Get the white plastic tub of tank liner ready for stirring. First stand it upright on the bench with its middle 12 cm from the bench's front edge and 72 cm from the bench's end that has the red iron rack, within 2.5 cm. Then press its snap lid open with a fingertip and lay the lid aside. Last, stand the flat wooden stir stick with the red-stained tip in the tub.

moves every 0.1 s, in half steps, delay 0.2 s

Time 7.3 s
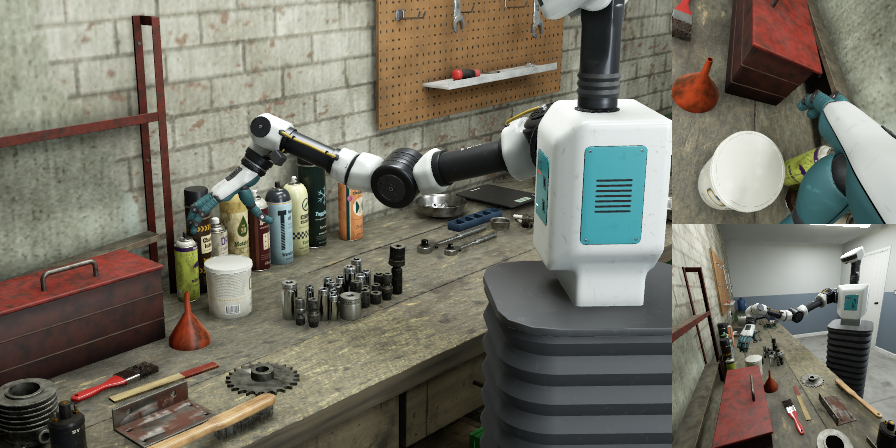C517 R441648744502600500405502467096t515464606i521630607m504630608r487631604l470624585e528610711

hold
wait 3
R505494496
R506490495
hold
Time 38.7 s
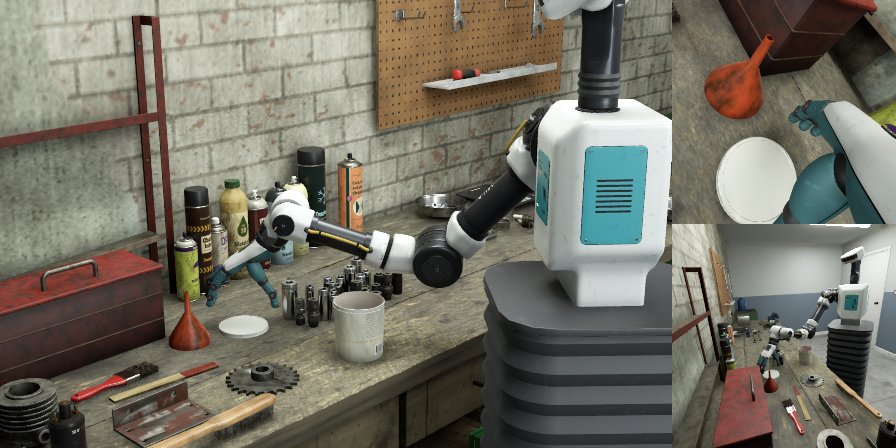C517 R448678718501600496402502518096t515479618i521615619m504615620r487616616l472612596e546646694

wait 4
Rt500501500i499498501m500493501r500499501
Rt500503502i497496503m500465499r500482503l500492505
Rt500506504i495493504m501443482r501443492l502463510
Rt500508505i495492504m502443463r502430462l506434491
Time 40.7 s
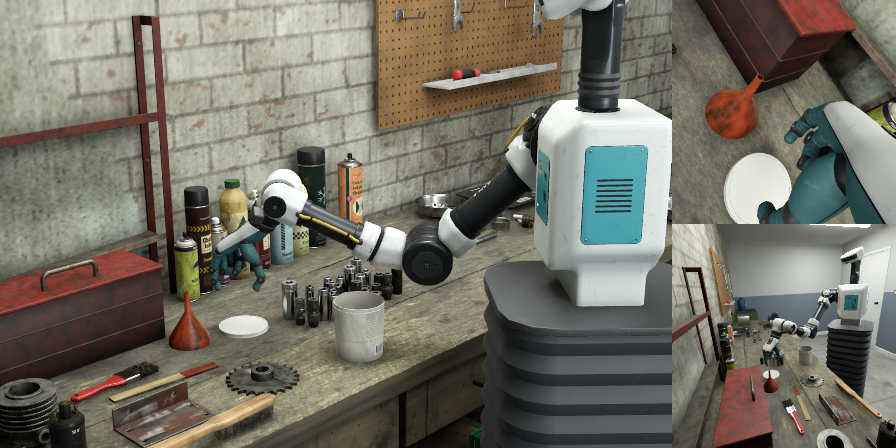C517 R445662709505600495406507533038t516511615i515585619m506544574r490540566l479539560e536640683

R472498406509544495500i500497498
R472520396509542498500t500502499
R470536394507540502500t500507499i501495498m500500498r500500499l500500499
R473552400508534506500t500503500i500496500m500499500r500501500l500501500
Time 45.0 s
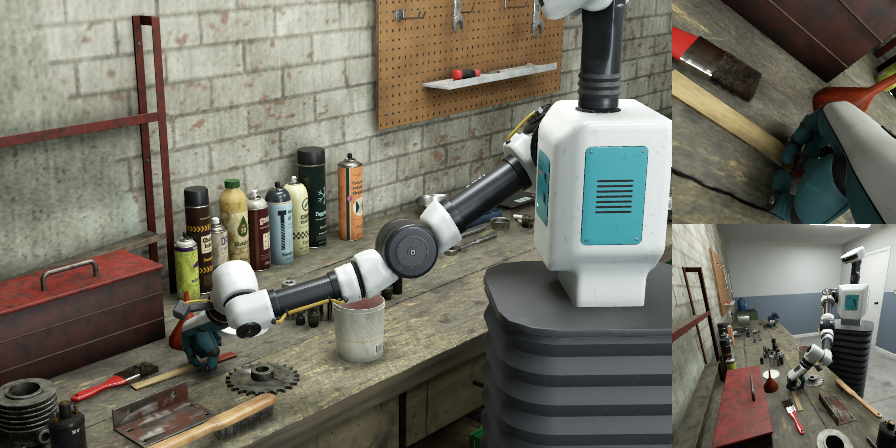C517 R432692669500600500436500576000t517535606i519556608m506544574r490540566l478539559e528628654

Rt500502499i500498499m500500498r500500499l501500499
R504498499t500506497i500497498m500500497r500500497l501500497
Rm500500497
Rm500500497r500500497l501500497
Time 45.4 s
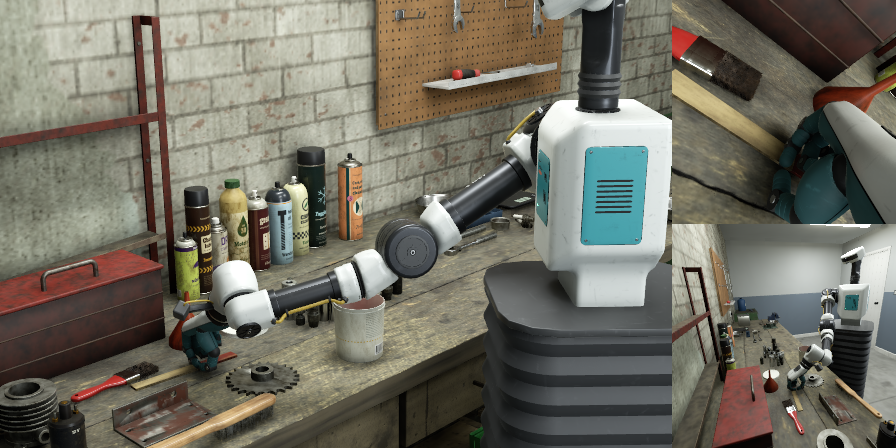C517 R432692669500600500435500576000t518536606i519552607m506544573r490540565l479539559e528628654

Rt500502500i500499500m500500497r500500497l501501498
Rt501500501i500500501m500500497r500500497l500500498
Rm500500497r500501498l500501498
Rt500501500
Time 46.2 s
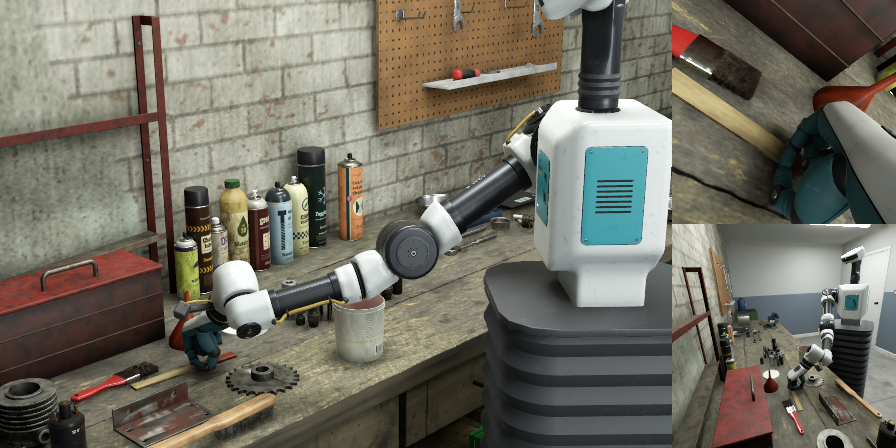C517 R432692669500600500435500576000t517538605i520551607m507544567r490541560l479540554e528628654

R503474519t500488500i498516500m500500505r500500502l500498503
R504482526500502500500t500491500m500500502r500500502
R504488526m500500502l500500502
R503492519r500500502
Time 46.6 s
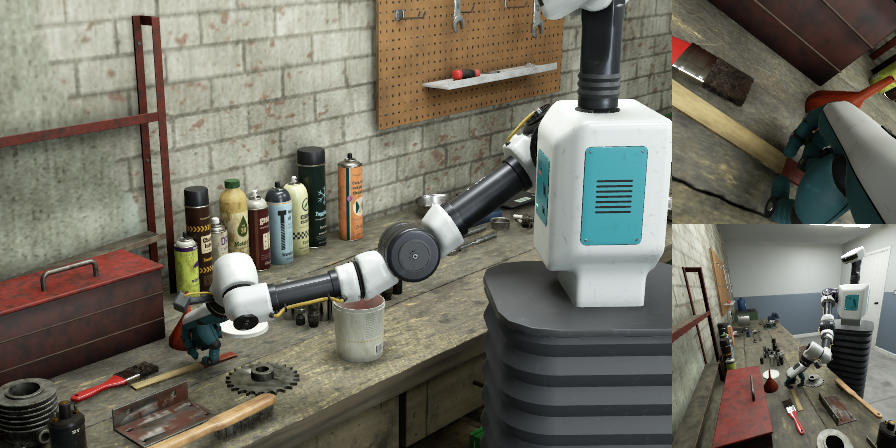C517 R432688671500600500435500576016t517526606i517569608m507544573r490541562l479538557e529630655

Rr500500502
R502496499l500501501
Rr500500501
hold
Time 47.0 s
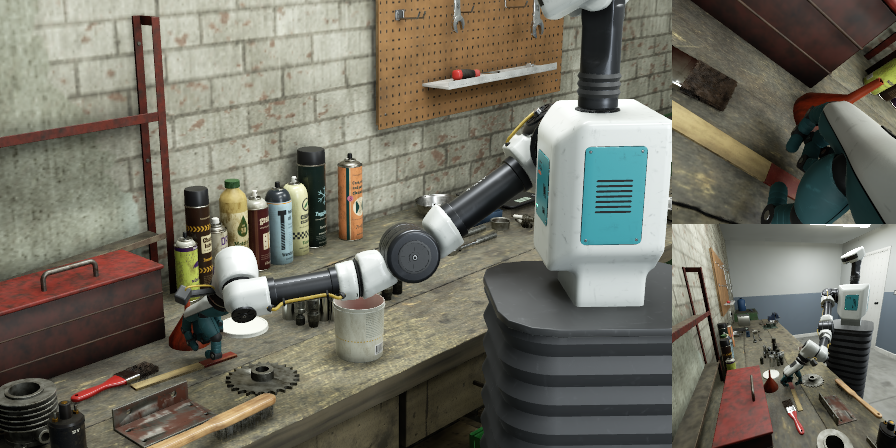C517 R433687675500600500436500577020t517523606i517571607m507544574r490540565l479539559e529630656

hold
hold
R503510497
R503522497
R503526497
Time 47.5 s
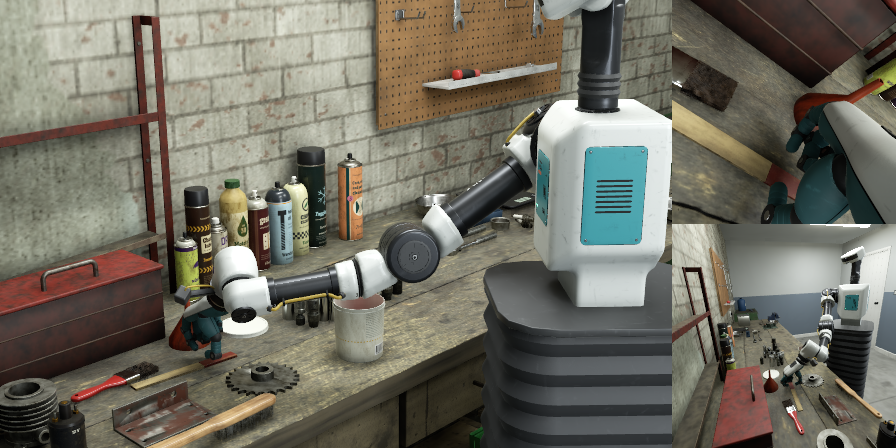C517 R432688674500600500436500577020t517522606i517571607m507544574r490541566l479539560e529630656

R502516499
R502508499
hold
hold
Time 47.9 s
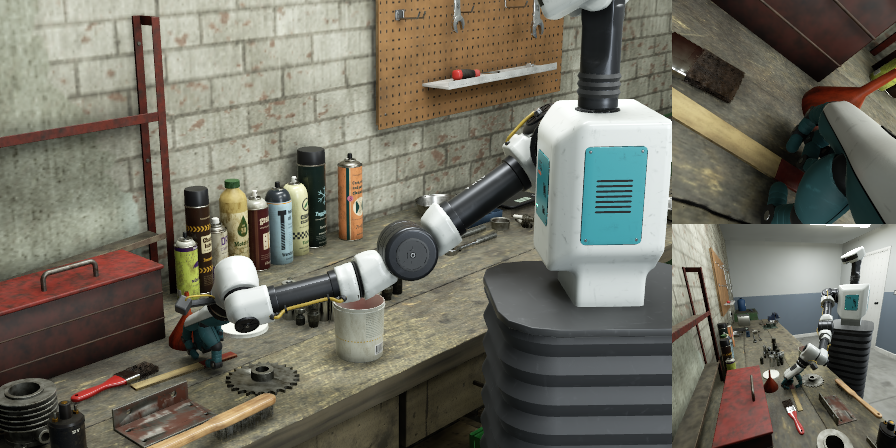C517 R433692674500600500436500577020t517522606i517571607m507544574r490541566l479539560e528629656

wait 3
R503498497
R503500497
hold
hold
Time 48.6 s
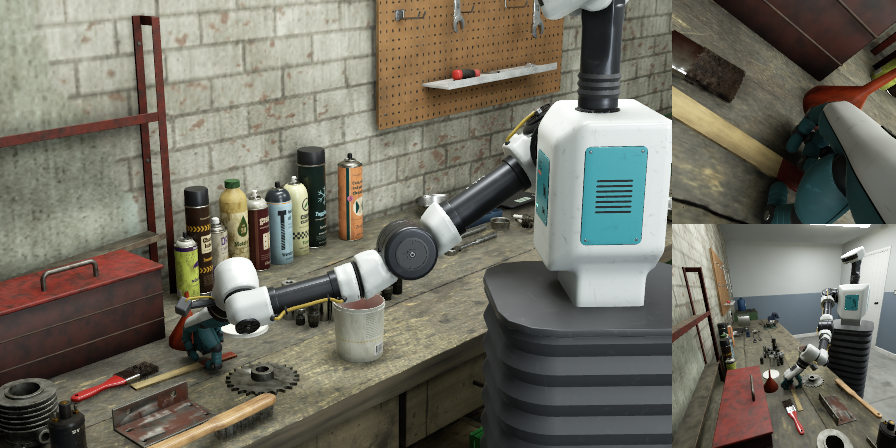C517 R433693674500600500436500577020t517522606i517571607m507544574r490541566l479539560e528629656

hold
Rt500505500i500495500
hold
Ri500495500
Rt500502500i500495500
Rt500502500
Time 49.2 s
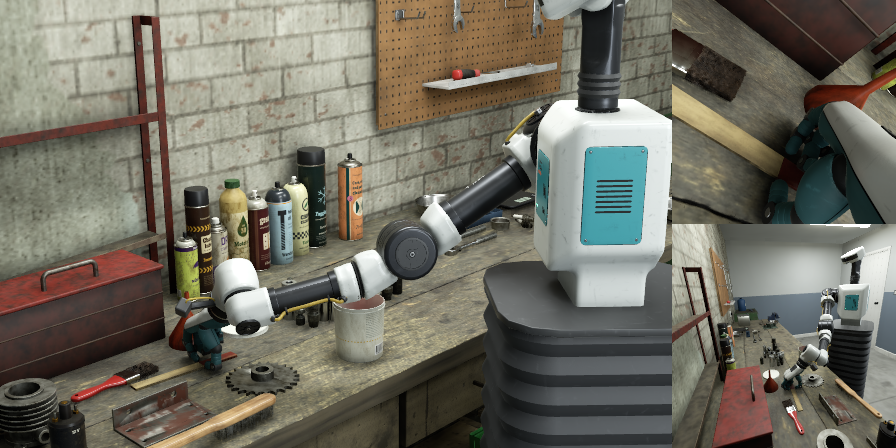C517 R433693674500600500436500577014t517526606i517566607m507544574r490541566l479539560e528629656

Ri501495500
Rt501503500i501495500
Rt500499500i500499500
R503500497t500502499i500498499m500500498r500500499l500500499
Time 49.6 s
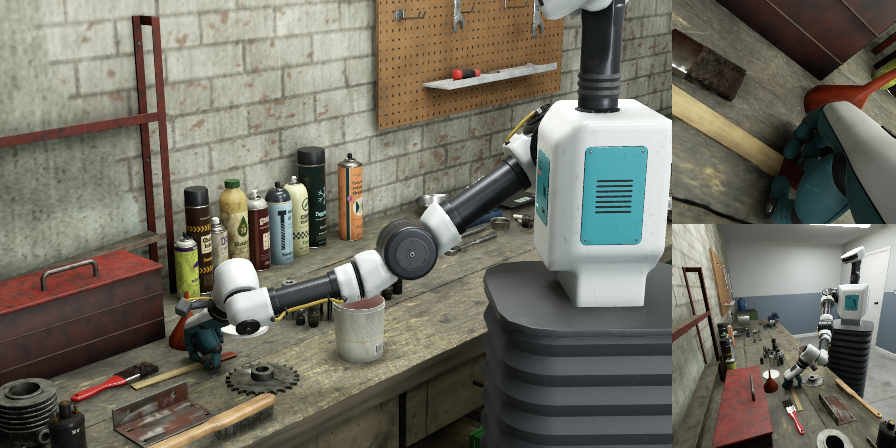C517 R433693674500600500436500577009t517528607i518561608m507544574r490541566l479539560e528629656

Rt500503498i500497498m500500497r500500497l501500497
Rt501505498i501496498m500500497
R503500500i501495498m500500497r500500497l501500497
Rm500500497r500500497l500500498
Rt500504498m500500497l500500498
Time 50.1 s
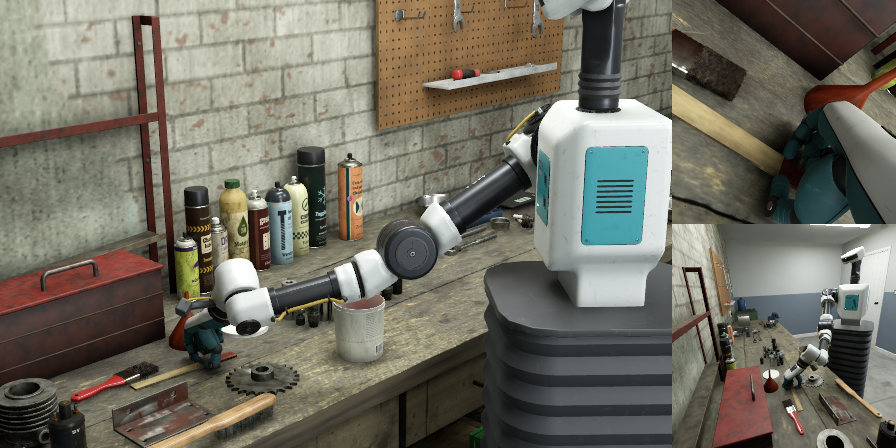C517 R433693674500600500436500577009t517530606i518562608m507544571r491540562l479539556e528629656

Rm500500497r499500497l500500498
hold
Rm500500497r500501497l500501498
R502494499
R506486500m500500497r500501498l500501498
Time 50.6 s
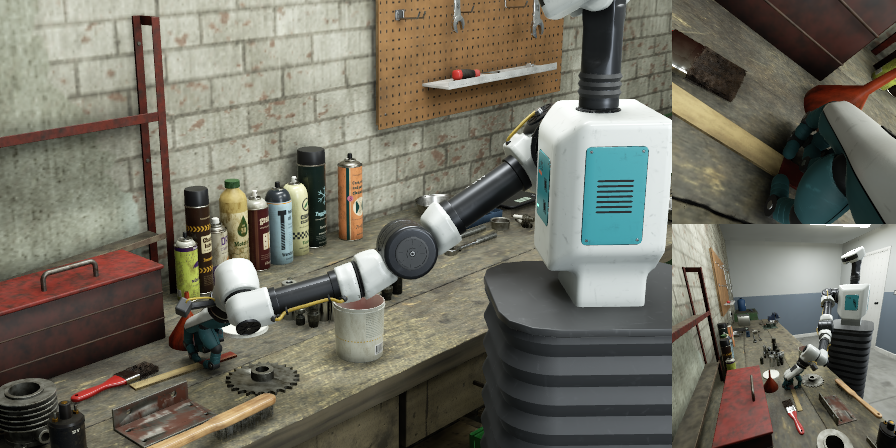C517 R433693674500600500436500577009t518530607i518562608m507544567r490540559l479540554e528629656

R512476505500502497500
R530474517502504496500
R547476531503506495500i501494497m500501499r500501499l500501499
R567488545
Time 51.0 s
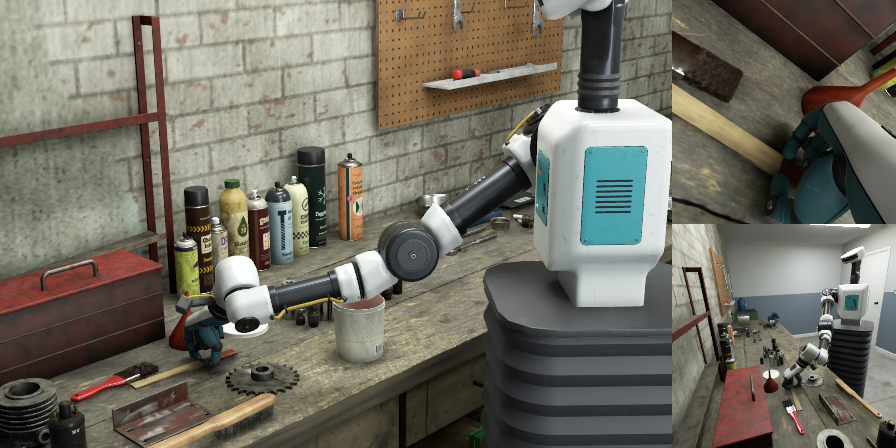C517 R434691675501600500437501577009t518530607i518562608m507544564r490541557l478541552e530632656

R575492554500504497500
R580496558500500500500
R575496554500498503500
R564504545498496504500
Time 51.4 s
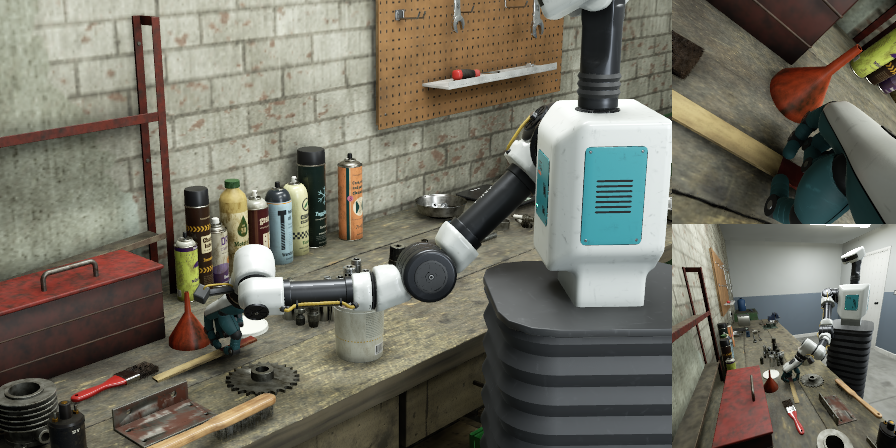C517 R446689684503600501439501579009t518530607i518562608m507545563r490542556l478542551e542645659

R550510534498496504500
R532518520500496503500
R516520510
R506514500
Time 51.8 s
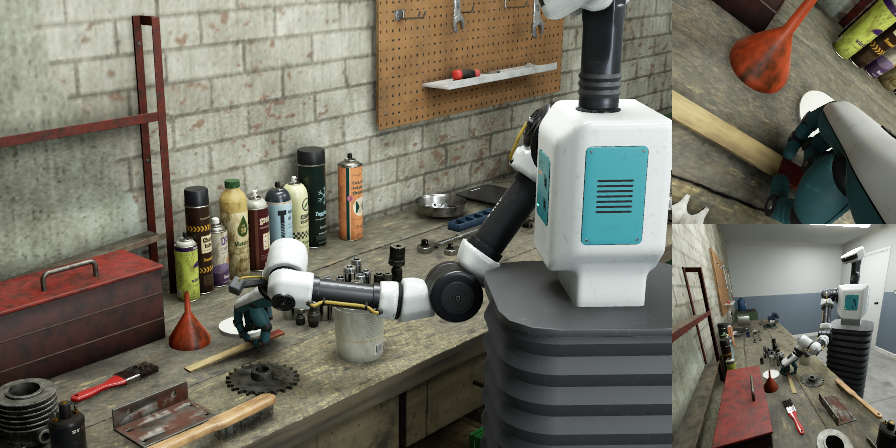C517 R457690692500600500437500577009t518530607i518562608m507545563r490542556l478542551e552653663

hold
hold
R502496499
hold
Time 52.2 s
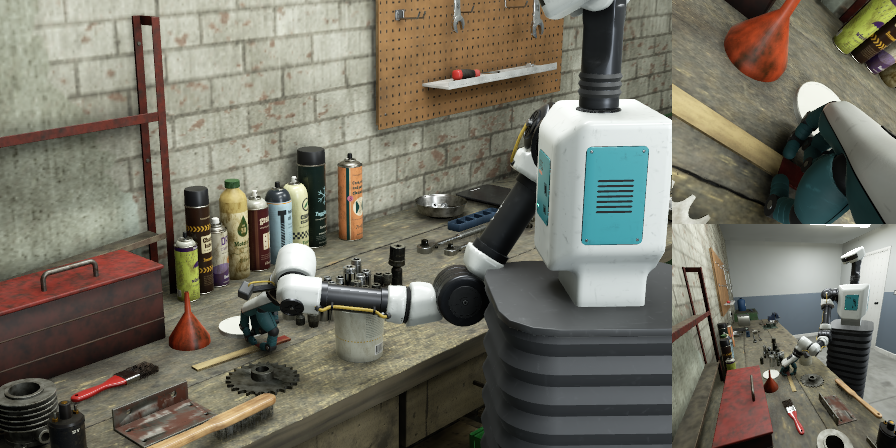C517 R458692693500600500436500577009t518530607i518563608m507545563r490542556l478542551e553654663

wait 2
Rt500503498r499501500
R500498497t500501499i500497499r500501500
R502500496t500499500i500501500r500499500
Rt500497500i500503500r500499500
Rt500495502i500505500
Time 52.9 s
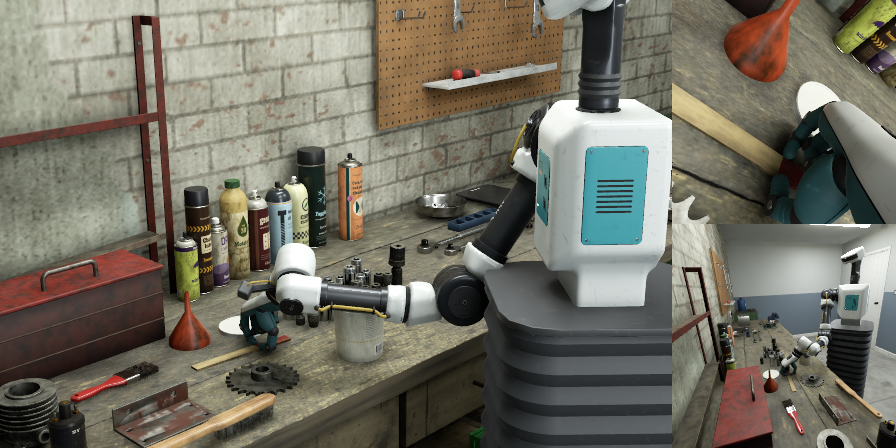C517 R458692693500600500436500577009t518530607i518563608m507545563r490542556l478542551e553654663

R502498499t499493501i499508500m500499504r500499502l500499501
Rt499496500m500499506r500499506l501498505
Rt499497499m500500506r500499505l500499504
Rt500498499m500500506l500499503
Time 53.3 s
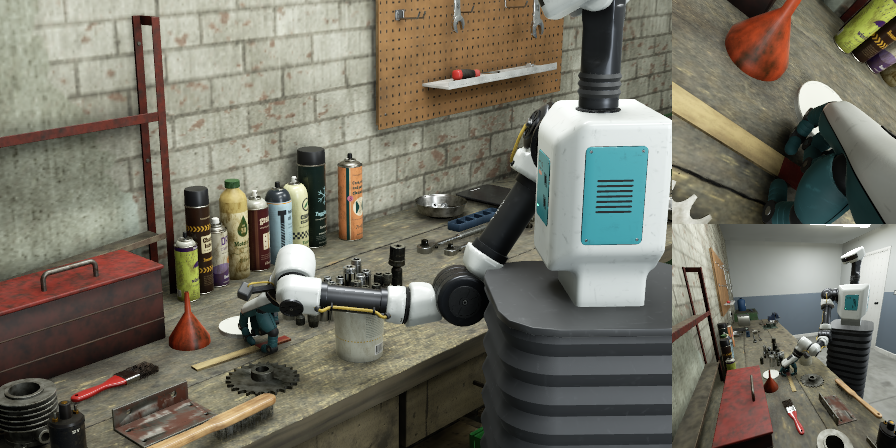C517 R458693693500600500436500577019t517523607i517570608m507544566r490541558l478540553e553654663

Rt500499499m500500505r500500502l501498503
R502496499r500500502
R502494499t500501500m499500502r500500502l501499502
Rr500500502l500500501
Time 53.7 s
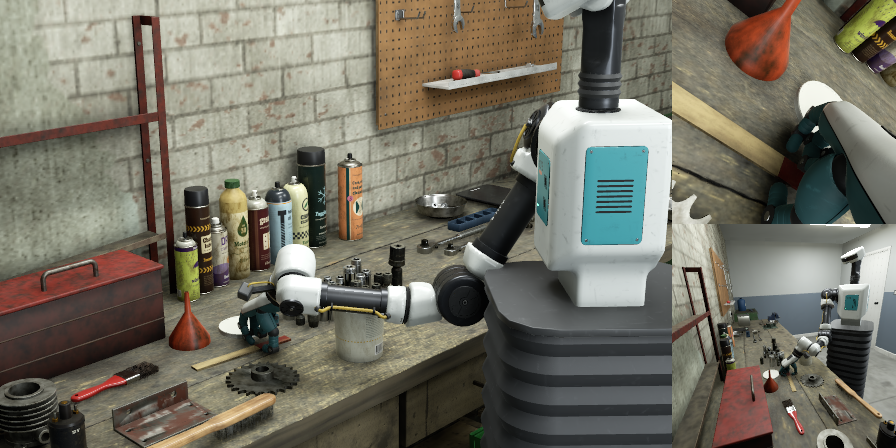C517 R458693693500600500436500577021t517522606i517571608m507544573r490540563l479538557e553654663

R500484497m500500501r500500502l500501501
R498470494r500500502
R483462483l500501501
R464466467r500500501l500500501
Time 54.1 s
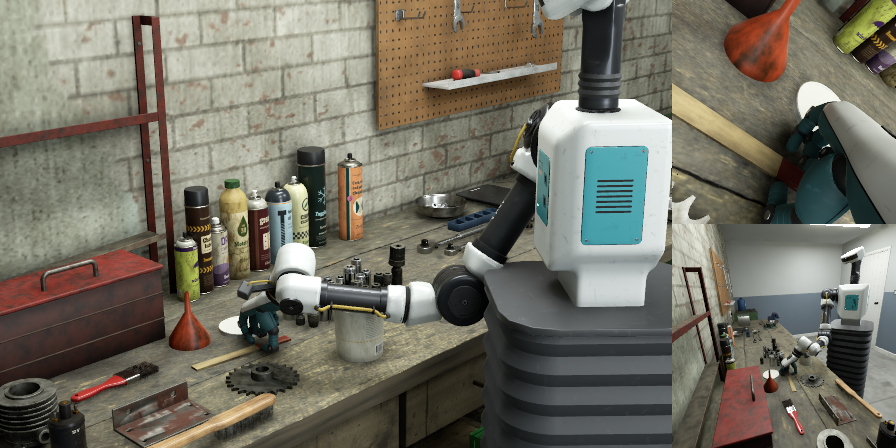C517 R458691693500600500436500577020t517523606i517571608m506544574r490540565l479539558e552654663

R446478452
R432488442
R430496439
R432496442
